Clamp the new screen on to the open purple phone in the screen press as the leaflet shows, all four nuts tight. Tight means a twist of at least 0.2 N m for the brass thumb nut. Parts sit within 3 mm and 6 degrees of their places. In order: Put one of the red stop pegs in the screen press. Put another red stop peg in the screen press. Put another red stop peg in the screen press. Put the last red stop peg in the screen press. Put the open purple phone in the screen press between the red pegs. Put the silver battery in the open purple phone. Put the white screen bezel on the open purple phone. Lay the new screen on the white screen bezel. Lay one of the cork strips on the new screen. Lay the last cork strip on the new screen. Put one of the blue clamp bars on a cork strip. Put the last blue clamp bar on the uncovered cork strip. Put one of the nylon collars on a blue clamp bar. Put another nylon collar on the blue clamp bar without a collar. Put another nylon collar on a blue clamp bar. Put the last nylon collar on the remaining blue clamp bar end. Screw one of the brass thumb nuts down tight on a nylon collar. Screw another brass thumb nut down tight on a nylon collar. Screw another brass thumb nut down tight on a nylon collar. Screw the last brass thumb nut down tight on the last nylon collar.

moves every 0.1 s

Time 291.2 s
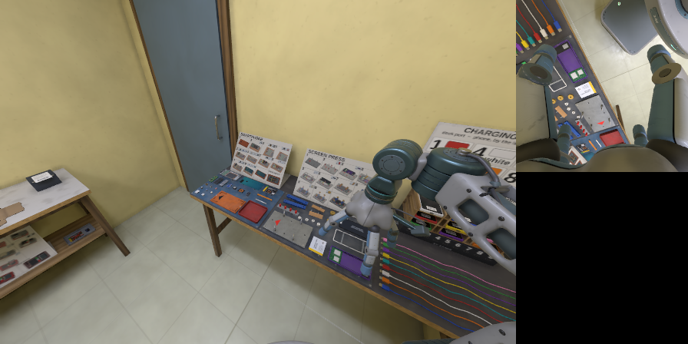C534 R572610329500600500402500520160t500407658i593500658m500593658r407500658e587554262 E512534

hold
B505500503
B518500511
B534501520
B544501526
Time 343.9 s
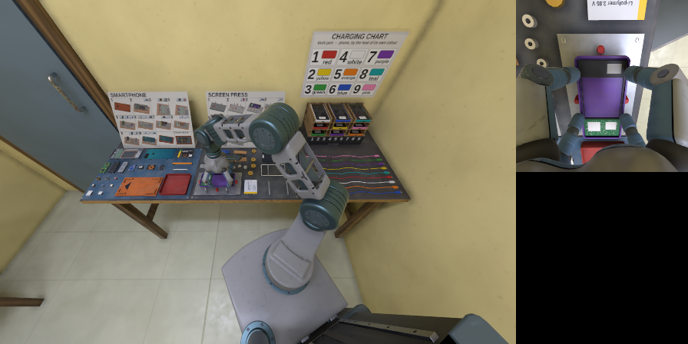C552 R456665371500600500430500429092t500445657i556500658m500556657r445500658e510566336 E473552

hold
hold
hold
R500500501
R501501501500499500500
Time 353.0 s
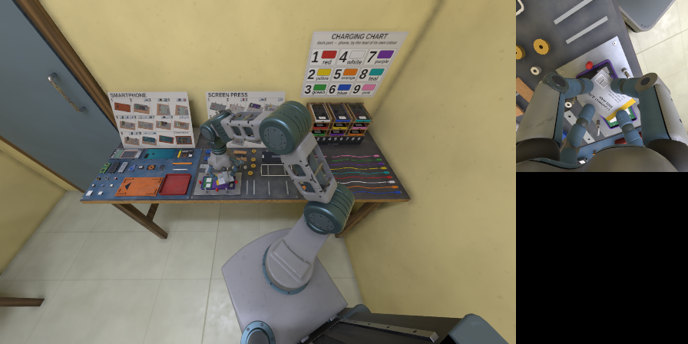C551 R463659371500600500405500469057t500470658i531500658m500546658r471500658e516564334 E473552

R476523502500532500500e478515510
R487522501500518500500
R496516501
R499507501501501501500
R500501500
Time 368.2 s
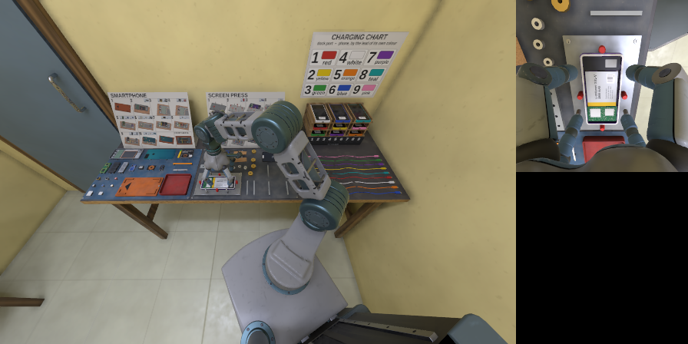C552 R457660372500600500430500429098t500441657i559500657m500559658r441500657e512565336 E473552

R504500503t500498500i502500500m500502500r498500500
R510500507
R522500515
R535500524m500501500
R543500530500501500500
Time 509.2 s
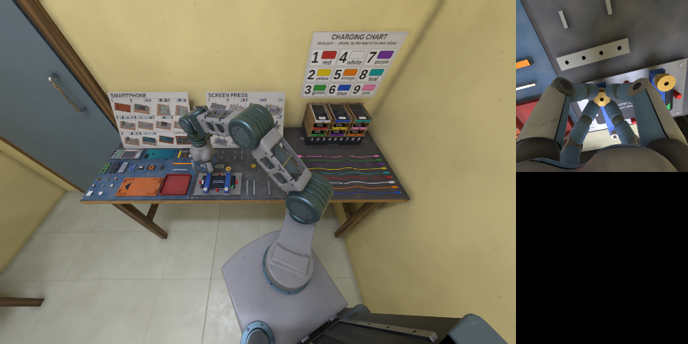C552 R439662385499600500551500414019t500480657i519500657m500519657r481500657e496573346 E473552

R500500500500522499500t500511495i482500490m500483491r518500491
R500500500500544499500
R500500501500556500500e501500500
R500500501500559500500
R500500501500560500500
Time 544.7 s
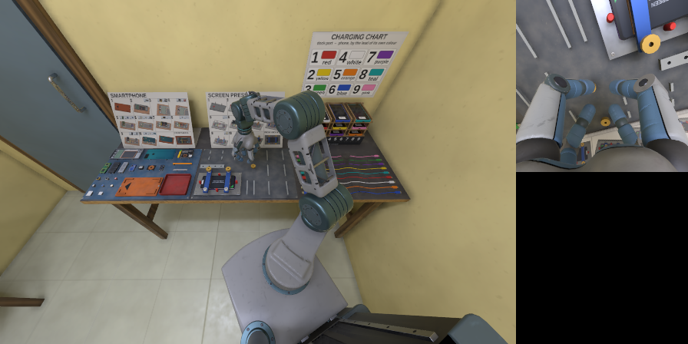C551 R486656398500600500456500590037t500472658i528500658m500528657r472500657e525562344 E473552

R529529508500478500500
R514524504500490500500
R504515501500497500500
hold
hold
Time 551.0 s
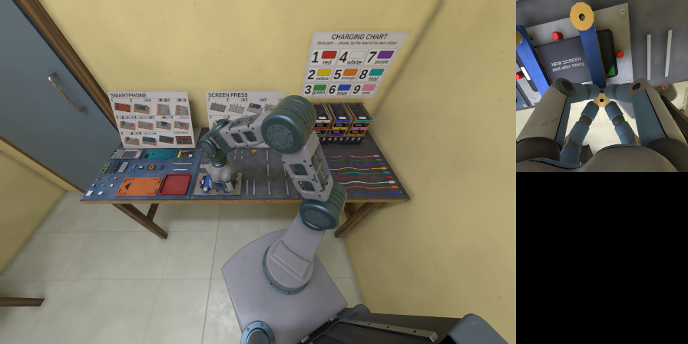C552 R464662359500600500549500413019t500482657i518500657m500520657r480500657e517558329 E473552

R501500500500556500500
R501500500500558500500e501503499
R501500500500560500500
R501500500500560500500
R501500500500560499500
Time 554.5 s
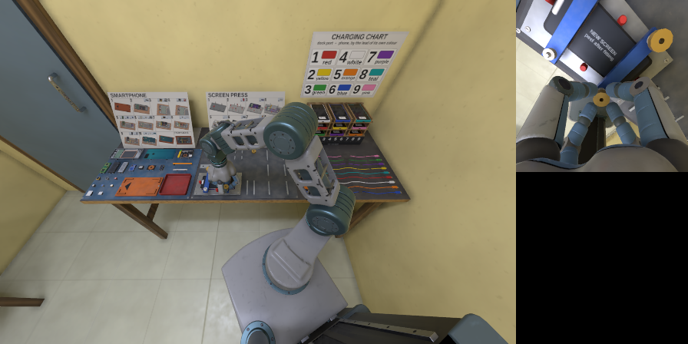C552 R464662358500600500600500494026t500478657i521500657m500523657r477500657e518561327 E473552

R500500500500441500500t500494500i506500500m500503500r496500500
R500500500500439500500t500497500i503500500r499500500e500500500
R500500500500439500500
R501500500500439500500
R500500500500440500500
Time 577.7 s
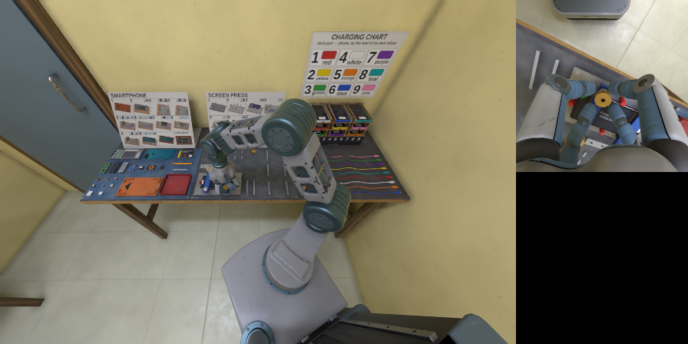C551 R464663358500600500402500521033t500474657i526500657m500526658r474500658e517560329 E473552

R499500500500443500500
R500500500500444500500
R500500500500444500500e501501499
R500500500500444500500
R500500500500444500500
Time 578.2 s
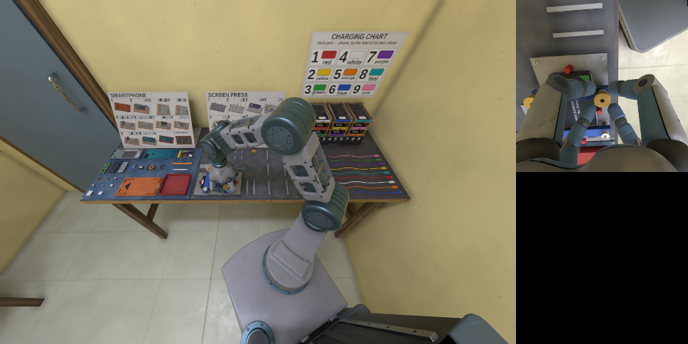C552 R464663358500600500433500426033t500474657i526500657m500526658r474500658e517559329 E473552

R500500500500443500500
R500500500500443500500
R500500500500444500500
R500500500500444500500
R500500500500444500500e502500498
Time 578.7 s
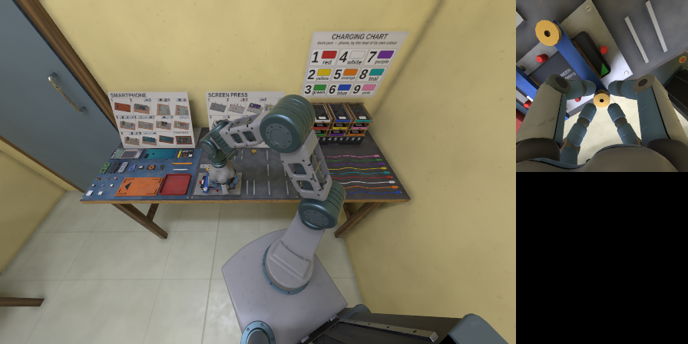C552 R464663358500600500520500402033t500474657i526500657m500526658r474500658e516558329 E473552

R500500499500444501500
R500499500500447501500
R500500500500466500500
hold
hold
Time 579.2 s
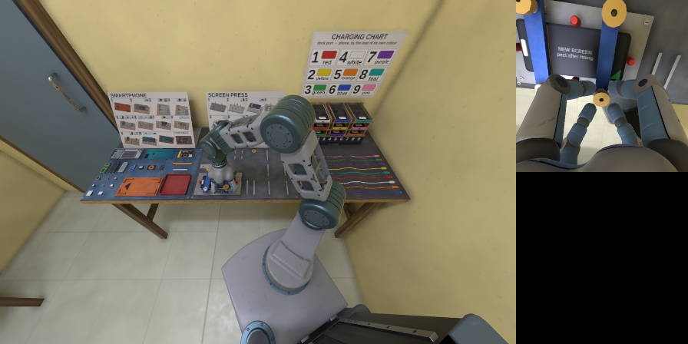C552 R464663358500600500579500439033t500474657i526500657m500526658r474500658e517558329 E473552

hold
R500500500500502500500t500504500i496500500m500494500r505500500
R500500500500506500500
R500500500500519500500t500504501r505500500
R500500500501533500500t500504501i496500501m500494500r505500500
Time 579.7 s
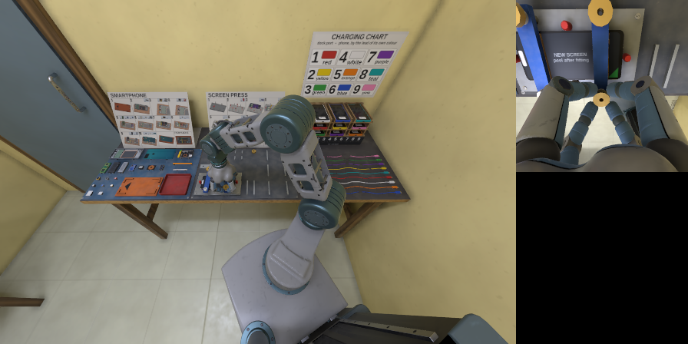C552 R464663358500600500571500429024t500478658i523500657m500521658r478500658e517558329 E473552

R500500500501543500500t500505500i496500501m500494500r501500500
R500500500500549500500i495500500m500497499e501503499
R500500501500551500500t500501499i494500499m500500499
R500500500500551500500t500508496i490500495m500488494r512500495
R500500500500551500500t500515493i482500490m500477488r523500489
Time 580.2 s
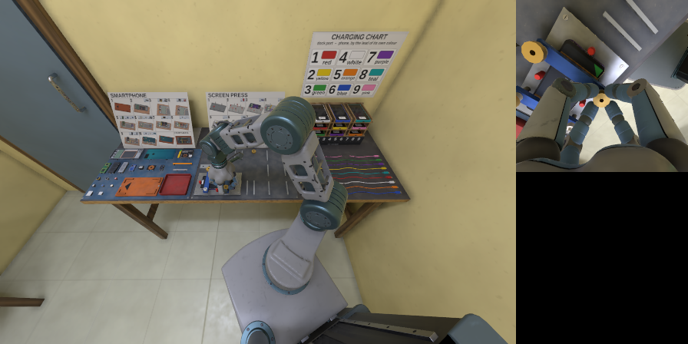C552 R464663358500600500482500402019t500481658i518500658m500519658r480500658e517559329 E473552

R500500500500551500500t500520490i474500484m500469482r530500483
R500499500500551500500r528500483e501503499
R500499500500551500500t500518490
R500499501500552500500m500472483
R500499501500552500500
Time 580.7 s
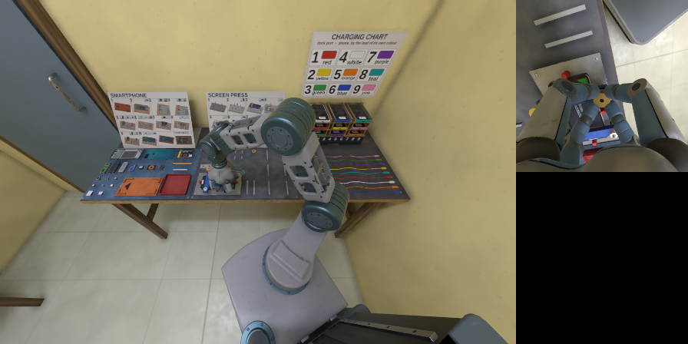C552 R464663358500600500410500457018t500482657i518500657m500519658r481500657e517559329 E473552

R500499501500551500500
R500499501500551500500
R500499501500551500500e501504499
R501499501500551500500
R501499501500551500500
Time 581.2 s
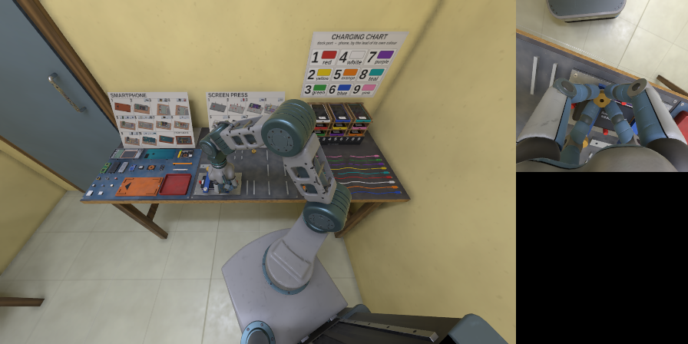C551 R464663358500600500412500547018t500482657i518500657m500519658r481500657e517560328 E473552

R501499501500551500500
R501499501500552500500
R501499501500552500500
R501499501500551500500
R501499501500549500500i474501484m499471483r527501484e503502498
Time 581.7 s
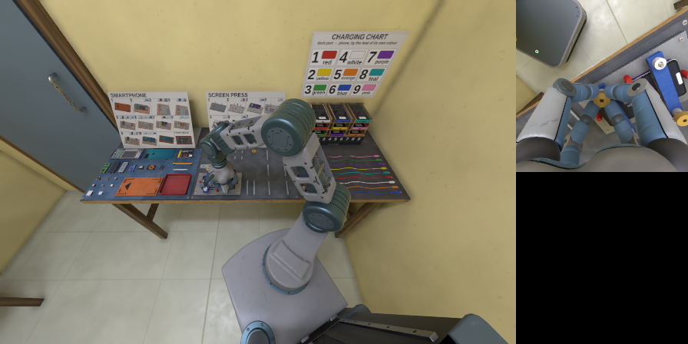C552 R464663358500600500486500599018t500482657i518500657m500519658r481500657e517560329 E473552

R501499500500539500500i475501484m499471483r527501484
R502499500500528500500i475501484m499471483r527501484
R502499500500523500500t500517491i474501484m499471483r527501484
R502499500500522500500i474501484m499471483r527501484
R501499500500521500500i474501484m499471483r527501484
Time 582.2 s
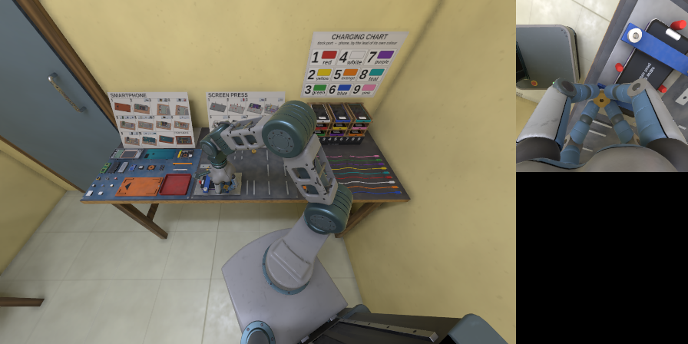C552 R464663358500600500532500595018t500482657i518500657m500518658r481500657e518560328 E473552

R501499500500521500500i474502484m499471483r527502484
R502499500500521500500i475502484m499471483r527502484
R502499500500521500500i475502484m499471483r527502484
R501499500500522499500i474502484m499471483r527502484
R501499500500522499500i474502484m499471483r527502484
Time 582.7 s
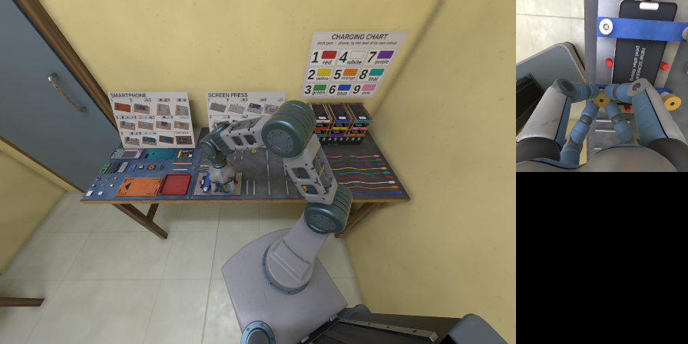C552 R464663358500600500566500575018t500482657i518500657m500518658r481500657e517560328 E473552

R501499500500521500500i474502484m499471483r527502484
R502499500500521500500i475502485m499471483r527502484e502504498
R502499500500522500500i475502485m499471483r527502484
R501499500500522500500i475502485m499471483r527502484
R501499500500522500500i474502484m499471483r527502484
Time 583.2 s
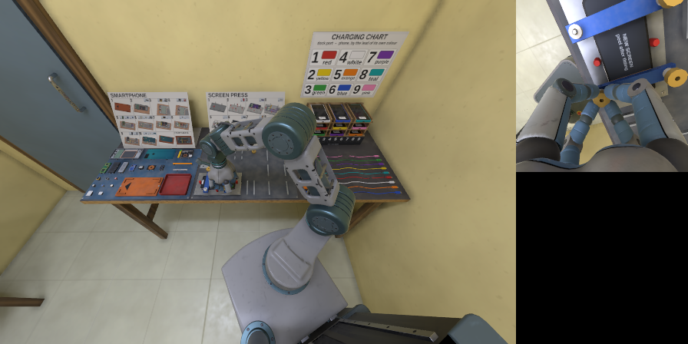C552 R464663358500600500590500544018t500481657i518500657m500518658r481500657e518561328 E473552

R501499500500521500500i474502485m499471483r527502484
R501499499500516500500i475502485m499471483r527502484
R501499499500511500500i474502485m499471483r527502484
R501499500500508500500i474502484m499471482r527502484
R500500500500499500500i474502484m499471482r527502484
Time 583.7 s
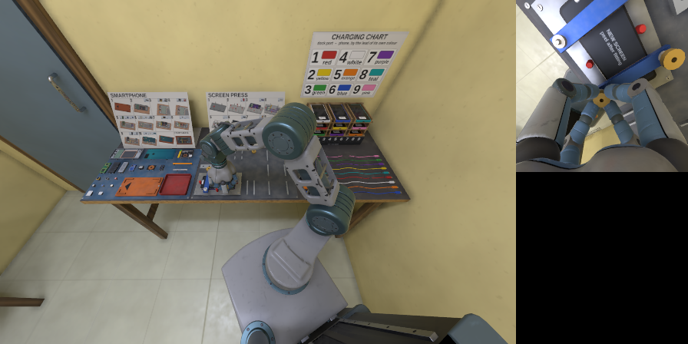C552 R464663358500600500598500520018t500481657i518500657m500518658r481500657e518561328 E473552

Ri474502484m498471482r527502484
Ri474502484m498471482r527502484
Ri475502484m498471482r527502484
Ri475502484m498471482r527502484
Rt500515493i478502487m499475486r524502487
Rt500506497i490501495m499489495r510501495
Rt500499500i501500500m500501500r499500500
Rt500497500i503500500m500503500r497500500
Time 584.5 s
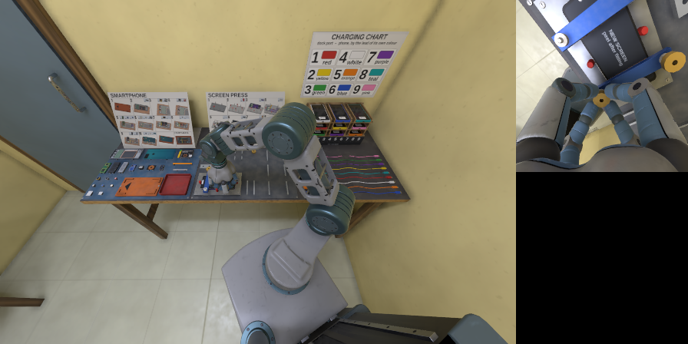C552 R464663358500600500597500524021t500480658i519500657m500520658r479500658e518561328 E473552

Rt500496500i504500500m500504500r496500500
Rt500492499i509500499m500509499r492500499
Rt500493500i508500500r494500500
Rt500496500i505500500m500505499
Rm500501500r499500500
R500499500
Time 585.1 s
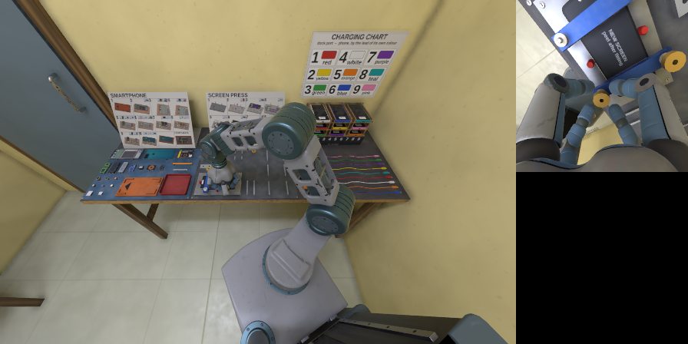C552 R464664358500600500597500523037t500472657i528500657m500528657r472500658e518561328 E473552

R500498500
R501493501500499500500
R502485505500496500500
R508479519500485500500
R516476536500471500500
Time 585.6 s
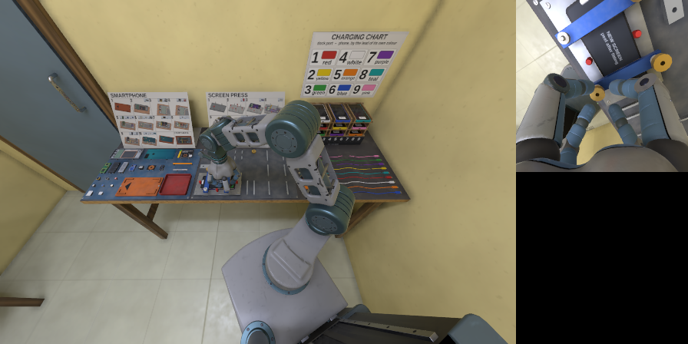C551 R464659360500600500596500528037t500472657i528500657m500528658r472500657e520560328 E473552

R522483548500460500500
R524491554500455500500
R525498556500453499500
R525500557500453500500e503514528
R525500557500453500500e503517529
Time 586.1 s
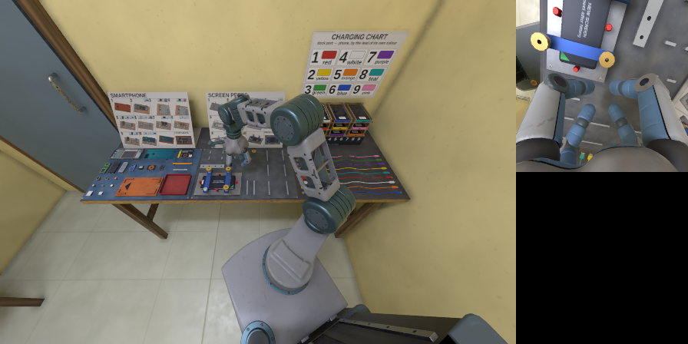C552 R476653387500600500550500587037t500472657i528500657m500528658r472500657e523563340 E473552

R526500557501453500500e502516530
R525503556501452500500e501518532
R525507556501453500500e500523535
R523517551501457500500
R519528545501462500500
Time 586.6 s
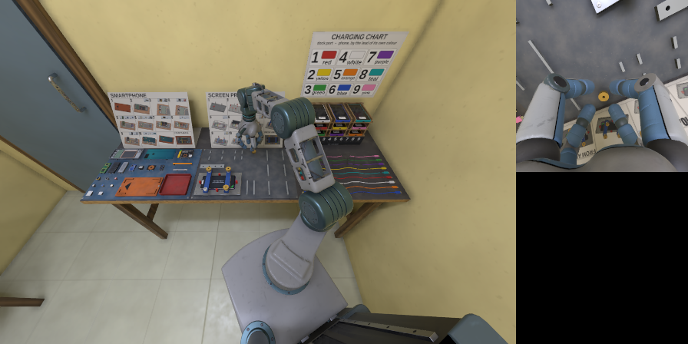C552 R491656419500600499460501592037t500472657i528500657m500528658r472500657e524574358 E473552

R512530529501475500500
R505525514501488500500
R500515503
R499506500
hold
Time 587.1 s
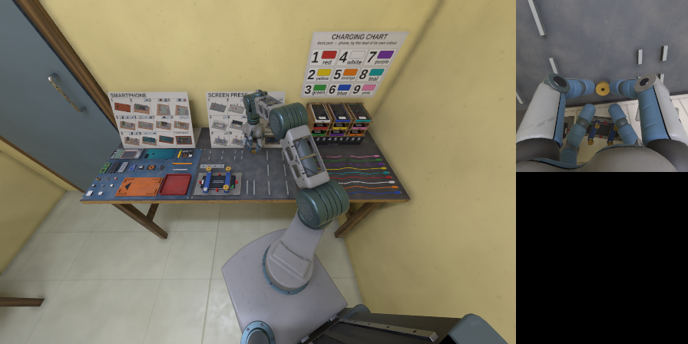C552 R494667427500600500439500579037t500472657i528500657m500528658r472500657e523581365 E473552

hold
R499503500
R499508500
R499514500
R500517500
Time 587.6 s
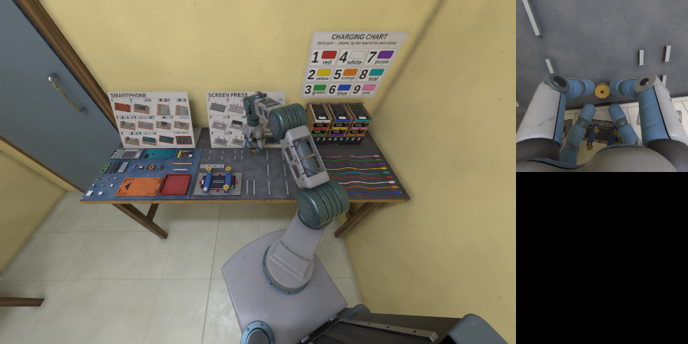C552 R494670427500600500439500580037t500472657i528500657m500528658r472500657e523582365 E473552

R500515500
R500510500
R500505500
hold
hold
hold
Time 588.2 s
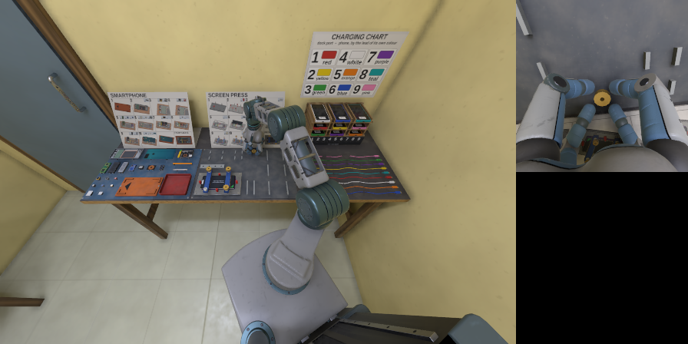C552 R494675427500600500439500580037t500472657i528500657m500528658r472500657e522584366 E473552

Rt500505500i496500500m500495500r505500500
hold
Rt500505500i496500500m500495500r505500500
Rt500505500i496500500m500495500r505500500
Rt500505500i496500500m500495500r505500500
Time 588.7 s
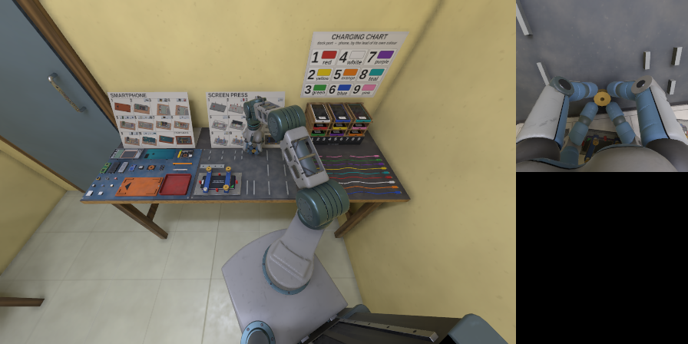C552 R494675427500600500439500580024t500479658i523500657m500522658r478500657e522584366 E473552

Rt500505500i496500500m500495500r505500500
Rt500499500i498500500m500500499r501500500
Rt500504498i495500498m500493497r506500497
Rt500508496i489500495m500487494r511500494
Rt500511494i485500492m500483492r515500492
R499495500500499500500
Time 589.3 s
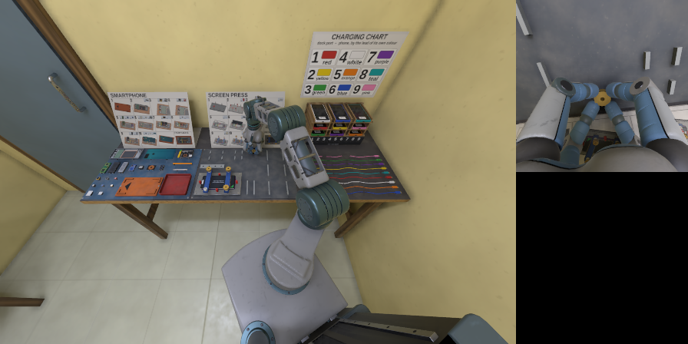C552 R494675427500600500439500580020t500481657i521500657m500520657r481500657e522584366 E473552

R499487499
R495476494500492500500t500509496
R489465486500481500500e500484486
R482464477500470500500e499482480
R477473471500461500500e496484479
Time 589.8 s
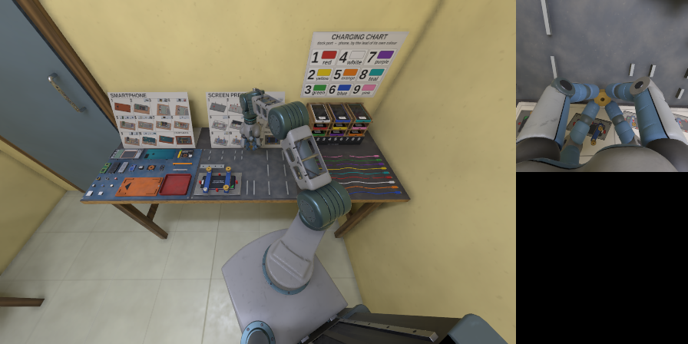C552 R489661422500600500421499561020t500481657i520500657m500520657r481500657e522577360 E473552

R474486468500457499500e492488480
R474493467499456499500
R474497467499456500500
R474499467499456500500
R474500467500456500500
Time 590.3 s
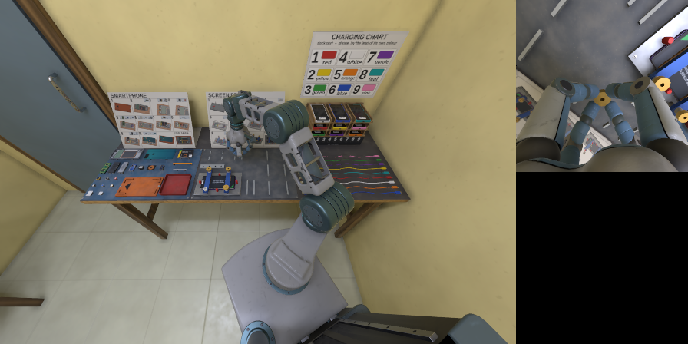C552 R477657406500600500400500493020t500481657i520500657m500520657r481500657e518572350 E473552

R474500467500456500500
R474500467499457500500e492499485
R474500468499457500500
R475500468500456500500
R474500467500456501500
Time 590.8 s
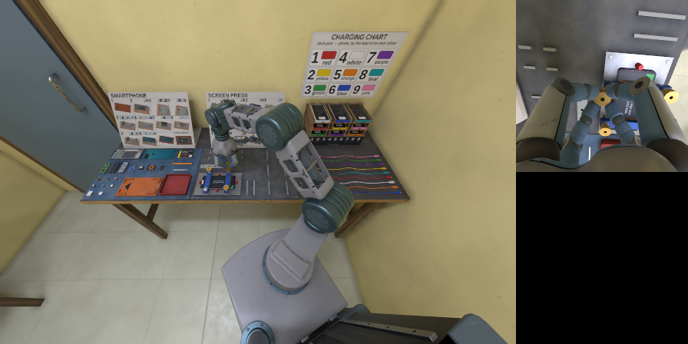C552 R462657387500600500443500418020t500481657i520500657m500520657r481500657e514569342 E473552

R474499467499456500500
R474499467499456500500
R474500467500456500500
R474500467500456501500e488501488
R475500468500457500500
